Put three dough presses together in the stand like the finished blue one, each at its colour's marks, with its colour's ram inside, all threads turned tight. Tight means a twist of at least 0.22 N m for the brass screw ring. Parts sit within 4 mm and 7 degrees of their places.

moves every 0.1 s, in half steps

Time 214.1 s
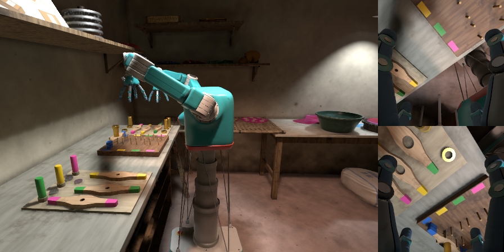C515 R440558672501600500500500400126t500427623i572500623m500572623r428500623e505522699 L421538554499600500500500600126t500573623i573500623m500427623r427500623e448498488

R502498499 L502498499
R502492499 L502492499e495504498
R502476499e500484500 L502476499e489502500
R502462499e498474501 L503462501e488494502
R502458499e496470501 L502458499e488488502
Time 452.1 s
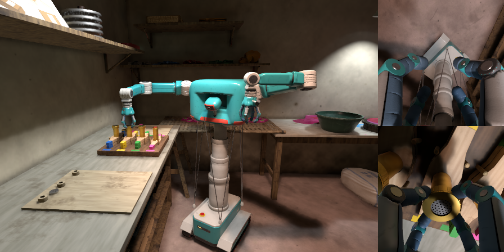C515 R399590596499600499587500451038t500475622i526500622m500526621r475500622e417533666 L579565528500600500440500420045t500529624i530500623m500471623r470500623e650515533

R501534504501538497500
R501534504503548497500t500523488i468500482m500469483r532500482
R501534504503542497500
R502534506503530497500
R502534506503524497500
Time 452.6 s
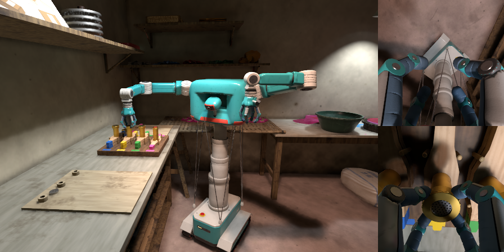C515 R400590596499600498567499426037t500475622i526500621m500526621r474500621e417533666 L579565528500600500440500420045t500529624i530500623m500471623r470500623e650516533

R496500499500492500500
hold
R497504499
hold
hold
R500498500
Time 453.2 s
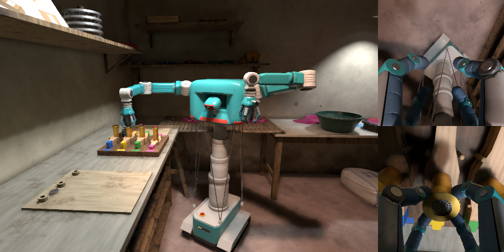C515 R399590596499600498571499430038t500475622i526500622m500526621r474500622e417533667 L578565528500600500440500420045t500529624i530500623m500471623r470500623e650516533

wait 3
Rt500516493i477500489m500478490r523500489
Rt500504499i494500499m500494499r506500499
Rt500499500i501500500m500501500r499500500
Rt500498500i502500500m500502500r498500500
Rt500497500i503500500m500503500r497500500
hold
R501498502m500502500r498500500
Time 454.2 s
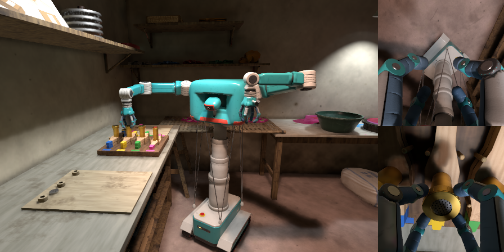C515 R399590596499600498571499430047t500470622i530500622m500530622r470500622e417532666 L578565527500600500440500420045t500529624i530500623m500471623r470500623e650515533

Rt500499500i501500500r498500500
Rt500498500i502500500m500502500r497500500
Rt500497501i503500501m500502501
R501490502m500502501r498500501
R501468504502500499500m500502501r498500501
R500450517t500494500i506500500m500506500r494500500
R496456548502502499500t500486500i514500500m500514500r486500500
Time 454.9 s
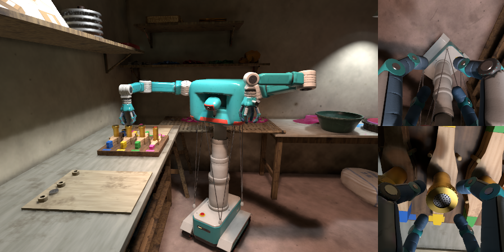C515 R399583598500600499571500430058t500464623i535500623m500536623r464500623e417530668 L578566527500600500440501420045t500529624i530500623m500471623r470500623e650515533

R494474579t500479500i521500500m500521500r479500500
R491502594502502499500
R490522599502502499500
R490530599500502500500
R490530599500504500500i502500500
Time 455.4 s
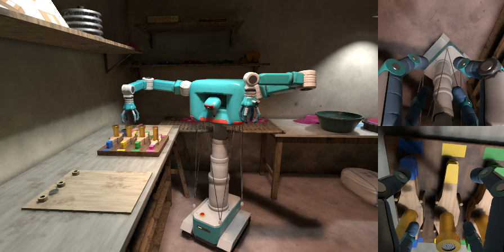C515 R396587624500600500569500428095t500445623i554500623m500554623r445500623e418526690 L578566527500600500440501420045t500529624i530500623m500471623r470500623e650516533

R490530599
R490530599500502500500
R489530597500502500500
R489530597499502498500
R490530599500502500500
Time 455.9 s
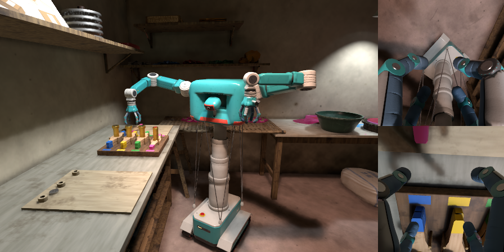C515 R393596652500600500568500426096t500445623i555500623m500555623r445500623e426519709 L578565527500600500440501420045t500529624i530500623m500471623r470500623e650516533

R490530599500504500500
R490530599
R490530599500502500500
R490530599500502500500
R490530599500502500500
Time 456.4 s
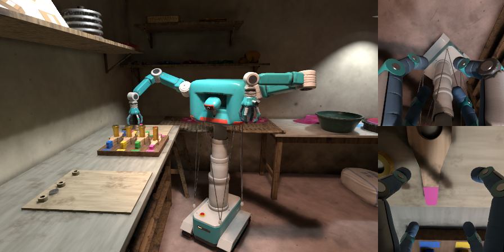C515 R390605679501600500566500425096t500445623i555500623m500555623r445500623e434511719 L578565528500600500440500420045t500529624i530500623m500471623r470500623e650516533

R489530597500502500500
R490528592500504500500
R492522575
R495514553
R498506524
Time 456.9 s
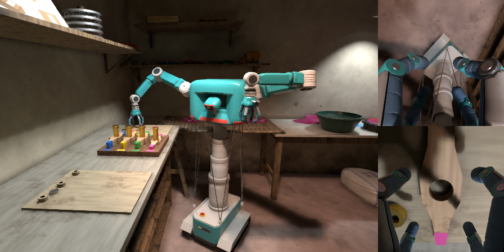C515 R388611699500600500564500423096t500445623i555500623m500555623r445500623e436509721 L578565528500600500440500420045t500529624i530500623m500471623r470500623e650516533

R500500506
hold
hold
R501518497
R503538497
R501544497501498502500
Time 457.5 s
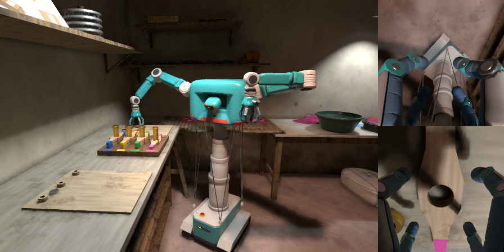C515 R388615699501600500564500424096t500445623i555500623m500555623r445500623e435511720 L578565528500600500440500420045t500529624i530500623m500471623r470500623e650515533

R499536498
R500520500500500500500
R501506502
hold
hold
Rt500510500i492500500m500492500r508500500
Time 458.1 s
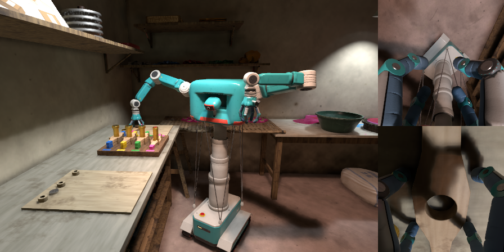C515 R388621699500600500565500424095t500445623i555500623m500554623r445500623e433514719 L578566527500600500440500420045t500529624i530500623m500471623r470500623e650515533

Rt500513500i488500500m500488500r512500500
Ri488500500m500489500r512500500
Rt500501500i494500500m500494500r506500500
Rt500509499i481500498m500481498r517500498
Rt500520496i468500493m500468492r530500493
Rt500522495i466500492m500467491r532500492
hold
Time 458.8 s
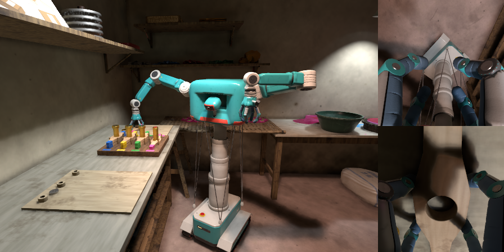C515 R388621699500600500565500424075t500456623i546500623m500544623r456500623e433514719 L578566528500600500440500420045t500529624i530500623m500471623r470500623e650516533

R500486500i468500492r530500492
R502464499i469500492m500469491
R506436492t500519496i470500493m500470492r529500493
R512414481
R521412463e534462518
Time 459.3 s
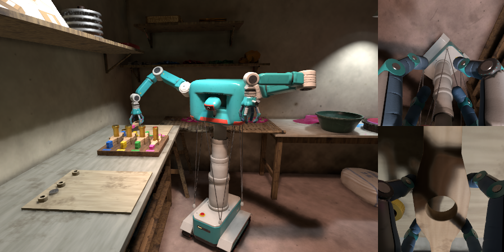C515 R390606696500600500565500424075t500456623i545500623m500544623r456500623e437507721 L578565528500600500440500420045t500529624i530500623m500471623r470500623e650516533

R531424443i471499493m500471492r528499493
R538444427
R544460419
R546468414
R546472414
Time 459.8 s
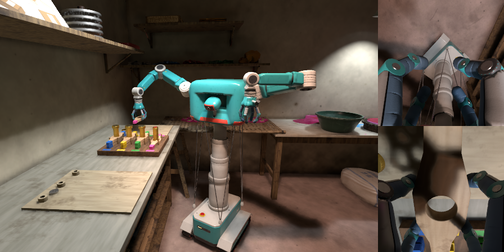C515 R401594674500600500565500424075t500456623i546500623m500544623r456500623e441503722 L578565528500600500440500420045t500529624i530500623m500471623r470500623e650516533

R546472412t500518496i471499493r527499493
R546472412500502500500i471499493r527499493
R546472414i471499493r527499493
R546472414i471499493r528499493
R546472412i471499493m501471492r528499493
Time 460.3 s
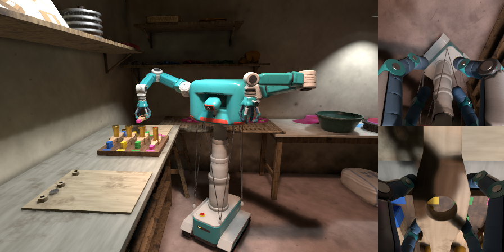C515 R413587649500600501564501423075t500456623i546500623m500544623r456500623e433510717 L578565528500600500440500420045t500529624i530500623m500471623r470500623e650516533

R546474412i471498493m501471492r528498493
R546474414i471498493m501471492r528498493
R548472413i471498493m501471492r528498493e458538428
R546472414i471498493m501471492r528498493e462536420
R546472414i471498493m501471492r528498493e466538410
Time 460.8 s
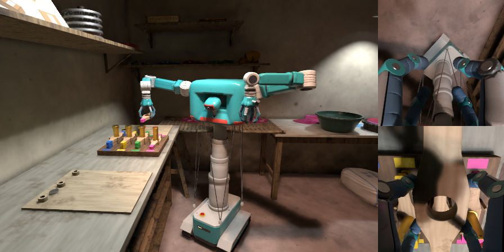C515 R426580625500600500564500423075t500456623i546500623m500544623r456500623e421522699 L578566527500600500440500420045t500529624i530500623m500471623r470500623e650516533

R548472413i471498493m501471492r528498493e473534404
R546472414i471498493m501471492r528498493e481524398
R546472412i471498493m501471492r528498493e488518400
R546474414i471498493m501471492r528498493e498510397
R544494419i471498493m501471492r528498493
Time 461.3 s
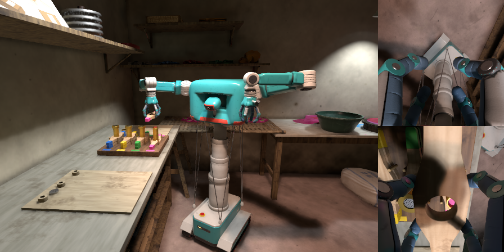C515 R439573600500600500564500423075t500456623i545500623m500544623r456500623e417528671 L578565527500600500440500420045t500529624i530500623m500471623r470500623e650515533

R539528429i471497493m501471492r528497493
R528550452i471497493m501471492r528497493 L501498502
R512552479i471497493m501471492r528497493
R503538497i471497493m501471492r528497493
R501516502i471497493m501471492r528497493
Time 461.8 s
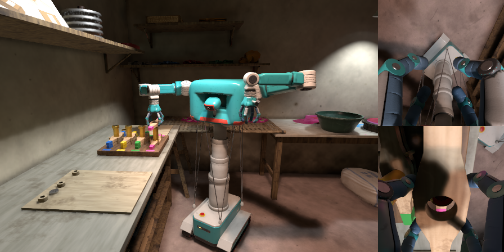C515 R444585592500600500564500423075t500456623i545500623m500544623r456500623e418535659 L578566528500600500440500420045t500529624i530500623m500471623r470500623e650516533

Ri471497493m501471492r528497493
Ri471497493m501471492r528497493
Ri471497493m501471492r528497493
R503502501i471497493m501471492r528497493
R504510501i471497493m501471492r528497493
R504514499499498503500i471497493m501471492r528497493
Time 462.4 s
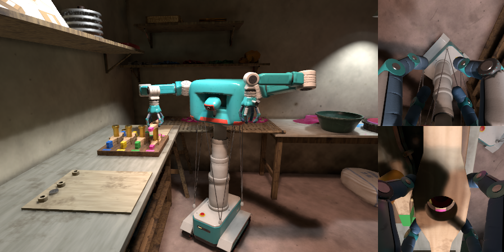C515 R444587591500600500564500423075t500456623i545500623m500544623r456500623e418536659 L578566527500600500440500420045t500529624i530500623m500471623r470500623e650516533

R500516500i471496493m502471492r528496493
R501512502500500500500i471496493m502471492r528496493
Ri471496493m502471492r528496493
Ri471496493m502471492r528496493
Ri471496493m502471492r528496493
Ri471496493m502471492r528496493
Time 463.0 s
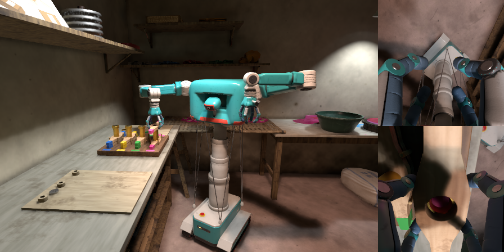C515 R444590591499600500565500424075t500456623i545500623m500544623r456500623e418538659 L578566527500600500440500420045t500529624i530500623m500471623r470500623e650516533

R501508502i471496493m502471492r527496493
R501530502i471496493m502471492r527496493
R501546504i471496493m502471492r527496493
R501548504i471496493m502471492r527496493
R501536502t500519497i471496493m502471493r527496494
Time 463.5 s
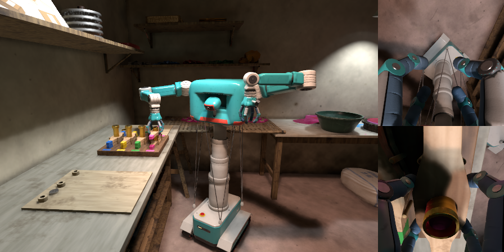C515 R444600591499600500565500424075t500456623i545500623m500544623r456500623e419542659 L578566527500600500440500420045t500529624i530500623m500471623r470500623e650516533

R501516502i471496493m502471493r527496494
Ri471496493m502471493r527496494
Ri470496493m502471493r527496494
Rt500519496i470496492m502471492r527496493
R503498501i470496492m502472492r527496493
R502502499i470496493m502472493r527495494
R502506499i471495493m502472493r527495493
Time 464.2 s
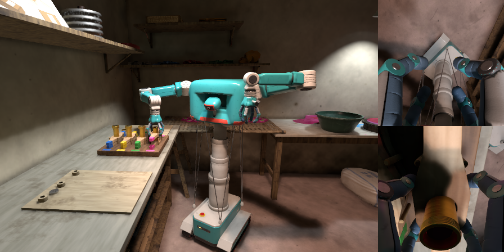C515 R444602591499600500565500424075t500456623i545500623m500544623r456500623e419544659 L578566527500600500440500420045t500529624i530500623m500471623r470500623e650515533

R500508500i471495493m502472493r527495493
R500508500i470495493m502472493r527495493
R500508500501500502500i470495493m502472493r527495493
R501508502i470495493m502472493r527495493
R503508501i470495493m502472493r527495493
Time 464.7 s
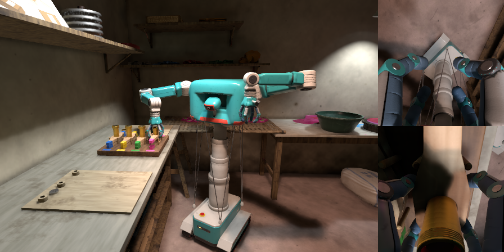C515 R444605591499600500565501424075t500456623i545500623m500544623r456500623e419545658 L578566527500600500440500420045t500529624i530500623m500471623r470500623e650516533

R503506501i470495493m502472493r527495494
R501506502i470495493m502472493r527495494
R501508502i470495493m502472493r527495494
R500508500i470495493m502472493r527495494
R500508500t500520496i470495493m502472493r527495494
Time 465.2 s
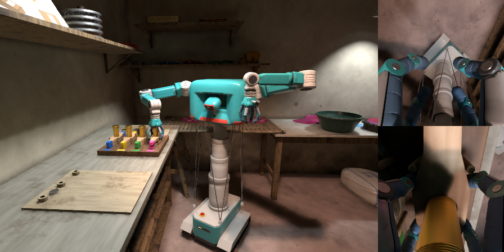C515 R444608591499600500565501424075t500456623i545500623m500544623r456500623e419547658 L578566527500600500440500420045t500529624i530500623m500471623r470500623e650516533

R501508502i470495493m502473493r527495494
R501506502i470495493m502473493r527495494
R501500502i470495493m502473493r527495494
Ri470495493m502473493r527495494
Ri470495493m502473493r527495494
Ri470495493m502473493r527495494
Rt500510499i484497498m501486498r514497498
Rt500499500i500500501m500499500r501500500
Rt500498500i501500500m500501500r499500500
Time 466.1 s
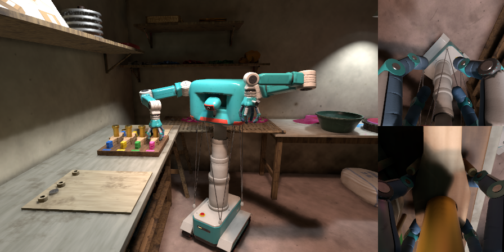C515 R444609591499600500565501424078t500454623i547500624m500545623r454500623e420548658 L578566527500600500440500420045t500529624i530500623m500471623r470500623e650516533

Rt500498500i502500500m500502500r498500500
Rt500497500i503500500m500503500r497500500
Rt500497500i503500500m500503500r497500500
Rm500503500r497500500
Ri501500500
R503484501
R503458501
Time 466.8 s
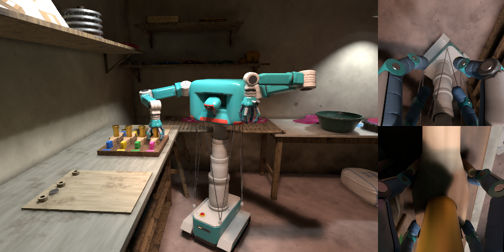C515 R444608591499600500565501424086t500450623i550500623m500550623r450500623e420547658 L578566527500600500440500420045t500529624i530500623m500471623r470500623e650516533

R501430502499500498500
R499406503
R490398508499494498500t500509500i492500500m500492500r508500500
R476402515500482500500t500512500i489500500m500488500r512500500
R462422524500472500500t500511500i489500500m500488500r512500500
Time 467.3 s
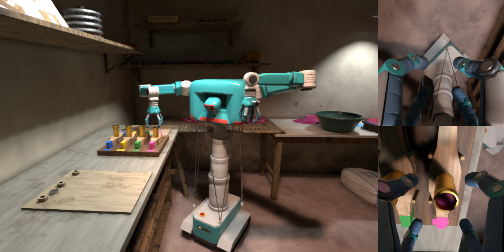C515 R441585593500600500569500428073t500457623i545500624m500544623r456500623e418536661 L578566527500600500440500420045t500529624i530500623m500471623r470500623e650515533

R453450529502466499500t500511500i488500500m500488500r512500500
R449474530502464499500t500503499i496500499m500496499r504500499
R449486530500464500500t500511497i484500496m500484496r516500496
R451494530500462500500t500502500i497500500m500498500r502500500
R449496530500462500500t500509498i488500497m500488497r512500497
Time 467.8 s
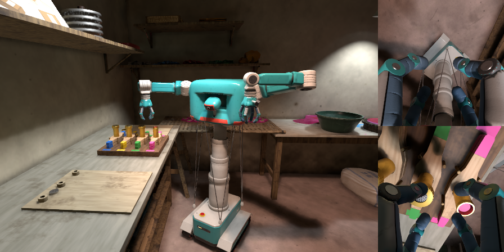C515 R428578600500600500589500455045t500470622i529500622m500529621r471500621e417531671 L578566527500600500440500420045t500529624i530500623m500471623r470500623e650516533

R449496530500462500500t500499502i502500502m500503502r497500502
R449496530500462500500t500504500i493500499m500493499r507500499
R449496530498462501500t500497502i504500502m500505502r495500502
R449496530498464501500
R449496530501464502500t500497500i505500501
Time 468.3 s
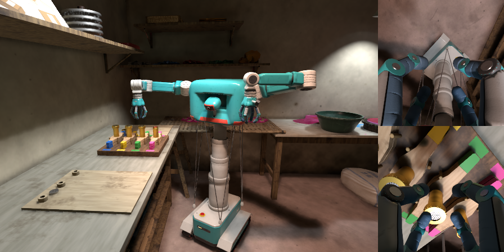C515 R413577609501600500599499489044t500470623i529500623m500529623r471500623e417529681 L578566527500600500440500420045t500529624i530500623m500471623r470500623e650516533

R449496530501462502500
R454496527500466500500
R465496521500474500500
R479498514500482500500
R492498507
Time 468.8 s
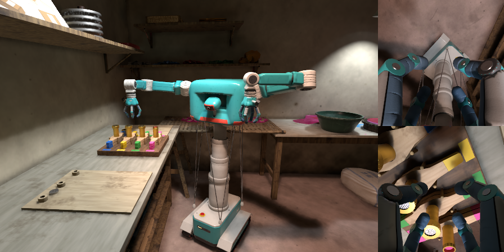C515 R402577615501600500599499517048t500469623i531500623m500531623r469500623e417528685 L578566527500600500440500420045t500529624i530500623m500471623r470500623e650515533

hold
hold
hold
B505500504
B514500510
B524500520
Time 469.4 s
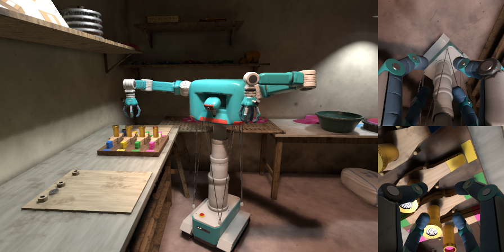C515 R401577612500600500598500518048t500469623i531500623m500531623r469500623e415528682 L578565526500600500441500419045t500529624i530500623m500471623r470500623e650515531

R497500492 B533501528
B542501536
L502498499 B549503539
B556504543
R501500496 B561504544
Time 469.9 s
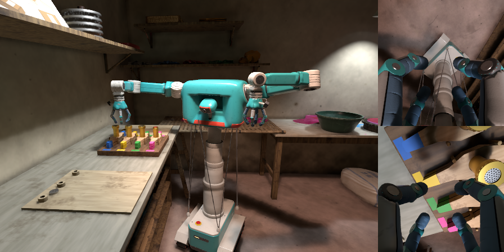C515 R394577569501600500595499532048t500469623i531500623m500531623r469500623e399528641 L581565509500600500453500412045t500529624i530500623m500471623r470500623e652515524

B564505542
B566506543
B567507540
B565508534
B563508529
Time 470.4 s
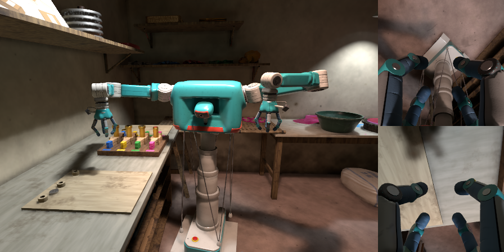C515 R394577504500600501586499551048t500469623i531500623m500531623r469500623e383529576 L590566485500600500472500404045t500529624i530500623m500471623r470500623e655515516

B559509522
R501498502 B552509517
R500496506 L501498502 B545510512
B536511506
L500496506 B528512499
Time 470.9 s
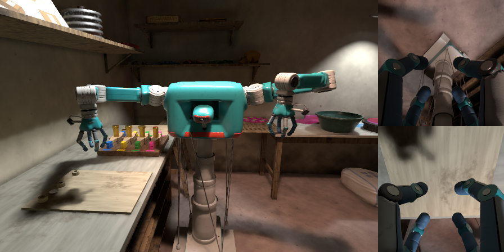C515 R401577458500600501578499563048t500469623i531500623m500531623r469500623e380528527 L597566467500600501486501401045t500529624i530500623m500471623r470500623e658516507

B519512492
B508513485
hold
hold
hold
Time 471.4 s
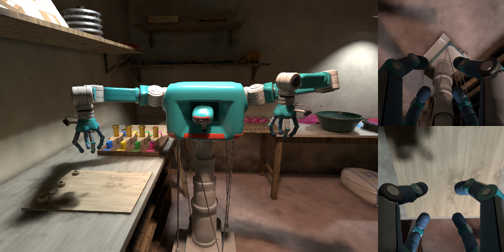C515 R399577456500600500579499562048t500469623i531500623m500531623r469500623e379528525 L595565462500600500485500401045t500529624i530500623m500471623r470500623e657515500

hold
hold
hold
hold
hold
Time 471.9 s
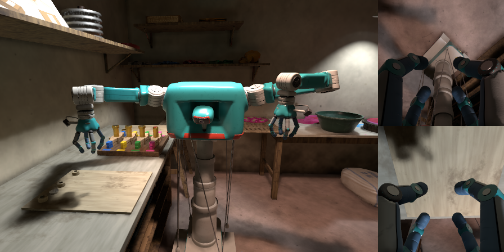C515 R399577456500600501579499562048t500469623i531500623m500531623r469500623e379528525 L596566462500600500485500401045t500529624i530500623m500471623r470500623e657516500

hold
R483512500 B500500500
R465530497
R447546495
R433558491
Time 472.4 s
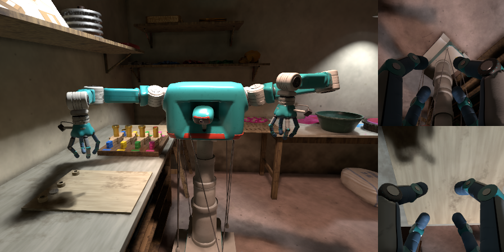C515 R392584454500600501579499562048t500469623i531500623m500531623r469500623e379531525 L596566461500600500485500401045t500529624i530500623m500471623r470500623e657516500

R427564492
R428564493
R428564493
R427562492498500501500
R429564491
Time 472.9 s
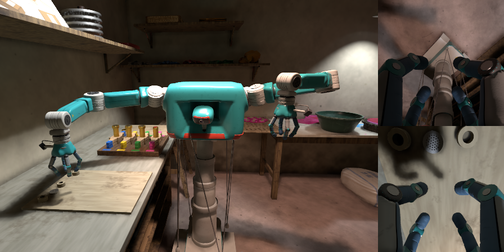C515 R372602452501600501579499562048t500469623i531500623m500531623r469500623e380539523 L596566461500600500485500401045t500529624i530500623m500471623r470500623e657516500

R430562493
R443548494
R460534495
R480516498
R494502500
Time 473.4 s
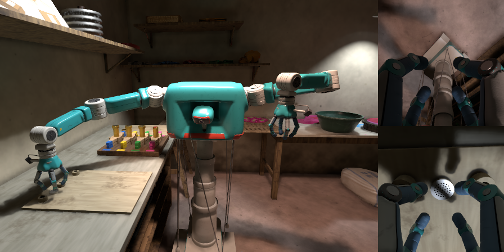C515 R358614450500600500578499562048t500469623i531500623m500531623r469500623e384546517 L596566461500600500485500401045t500529624i530500623m500471623r470500623e657516500

hold
hold
hold
hold
R497512503
